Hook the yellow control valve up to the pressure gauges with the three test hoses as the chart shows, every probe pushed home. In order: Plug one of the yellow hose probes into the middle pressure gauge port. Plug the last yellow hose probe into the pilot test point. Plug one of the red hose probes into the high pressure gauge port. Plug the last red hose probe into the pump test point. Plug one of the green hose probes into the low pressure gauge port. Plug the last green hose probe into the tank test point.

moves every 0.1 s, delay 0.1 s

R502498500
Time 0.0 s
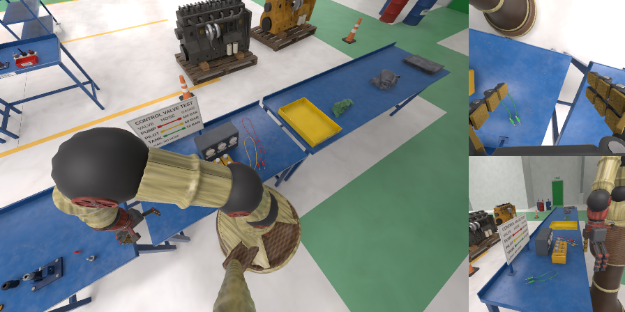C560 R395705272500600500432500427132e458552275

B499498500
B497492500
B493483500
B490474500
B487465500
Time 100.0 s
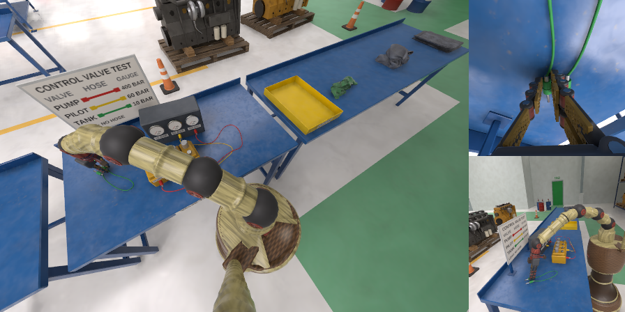C560 R319701348475596510463499407015e428591310

hold
R503501501
R503498501
R503492501
R502484500
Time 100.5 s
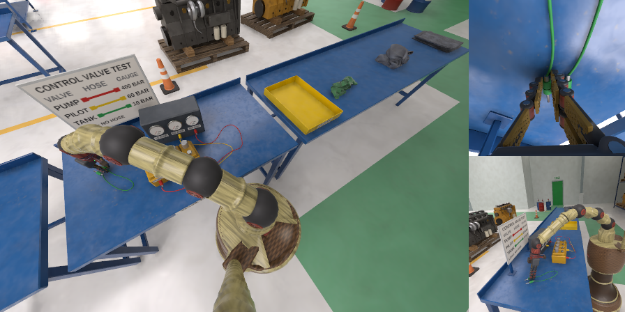C560 R319701348475596510463500407015e428591310

R500475499
R500472499
R500476499
R500484499
R500490500
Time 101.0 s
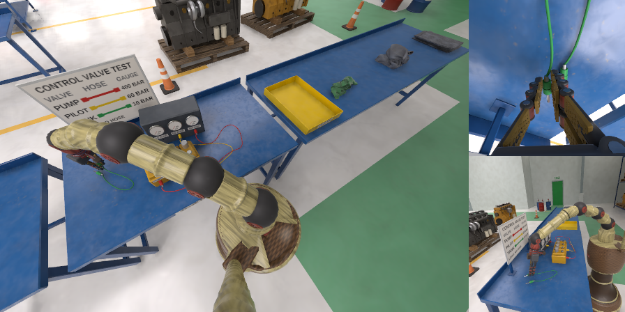C560 R319690347475596510463500407015e430586309

hold
hold
R502497500500500500500
hold
hold
R502495500
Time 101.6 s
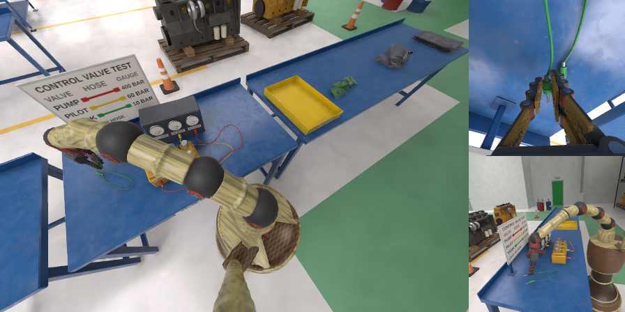C560 R319689347475596510463500407015e430586308

R504492501500501500500
R511487503500503500500
R520486506500506500500
R533487512499510499500
R545492516499513498500
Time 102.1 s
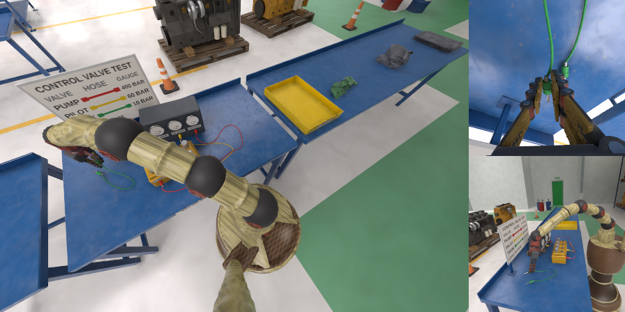C560 R324685349476596512458500409015e436578309

R552496519499515498500
R554498519499517498500
R554498519499517498500
R554499519499517497500
R553498520499517497500
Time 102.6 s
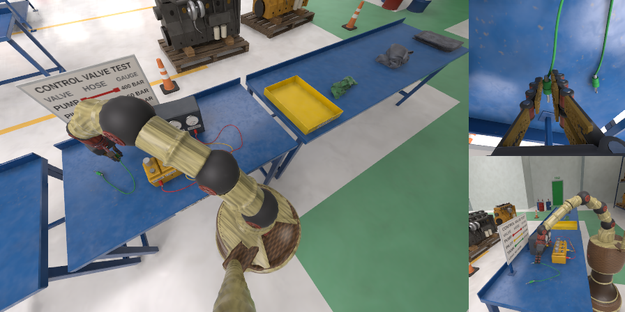C560 R350684358482597516434500425015e449564311

R554498520499517498500
R554498519499517498500
R555498516499517498500
R555498514499516498500
R555500512499515498500
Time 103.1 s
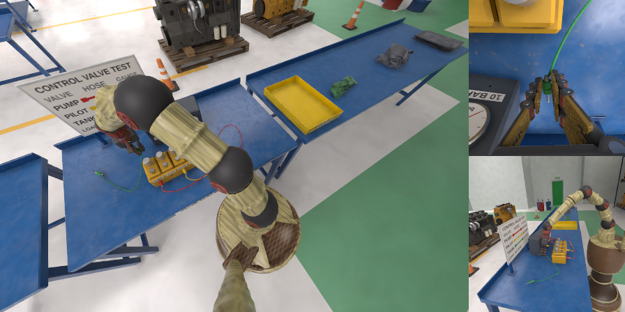C560 R377684367489598518415500448015e461555312

R550501512499513499500
R543503512499511499500
R531505510499508499500
R521508507500505499500
R512510503500503499500
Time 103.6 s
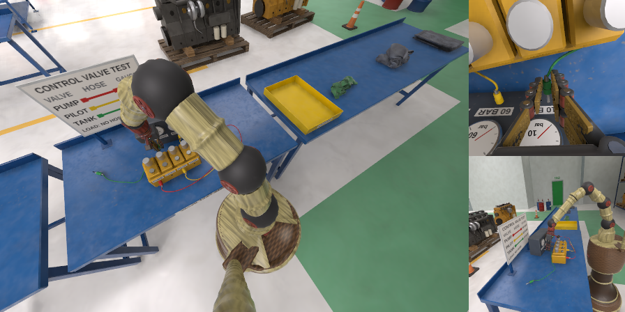C560 R396686373493598518407500464015e469552314

R506509501
R503505501
R502503501
hold
hold
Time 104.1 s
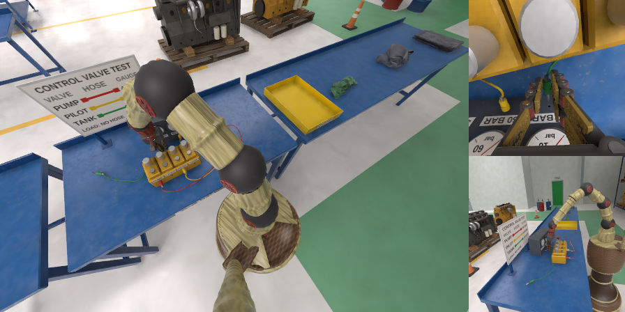C560 R400690373494598518406501467015e468553315

hold
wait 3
R500499500
hold
hold
hold
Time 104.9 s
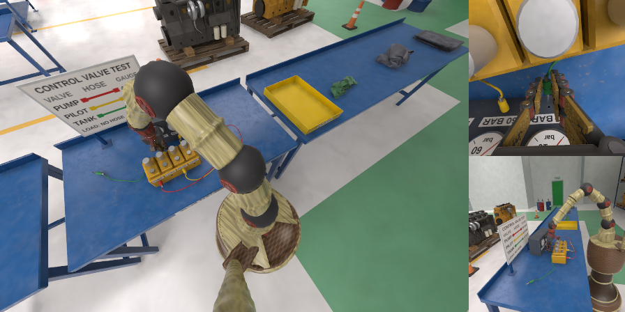C560 R399691373494598518406501467015e468553315

R501498504502500501500
R499499507504500502500
R499499508504500502500
R499500506
R499500506
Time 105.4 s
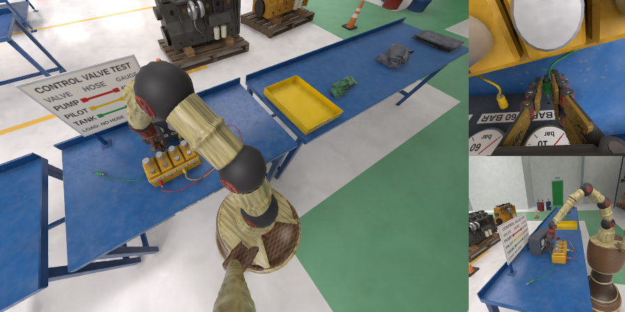C560 R398691376492597522406500467015e468553315

R499501506
R499500507
R499499508
R498498509
R497498511
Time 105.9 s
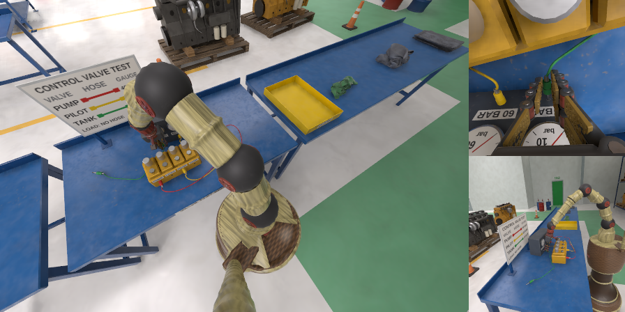C560 R397692380492597522406500467015e467555317

R496498513
R496498513
R496498514
R496498515
R496498513
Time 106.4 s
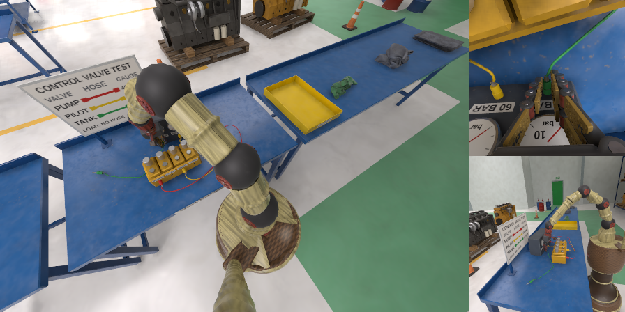C560 R395691385493598521406500466015e465558322

R497498510
hold
R498498509
R500498505
R501498502
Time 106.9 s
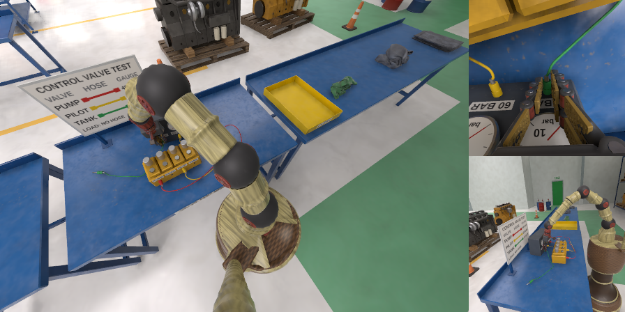C560 R395691386493598520406500466015e464558323

R501498501
hold
hold
R501498502501501501515
hold
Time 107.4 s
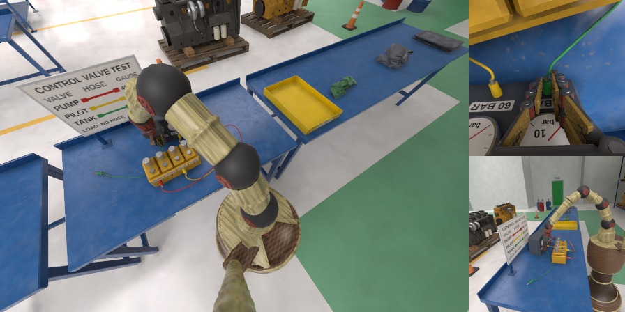C560 R395692385492597521406500466015e465557321

hold
R501498502501500500500
hold
hold
hold
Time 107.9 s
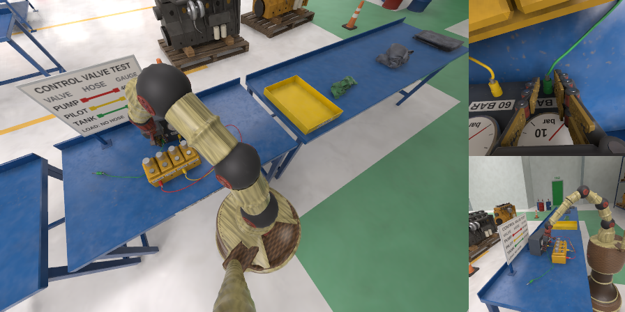C560 R395692385492597522406500466030e465557320

hold
R502496499
R503493497
R503487495
R504480491
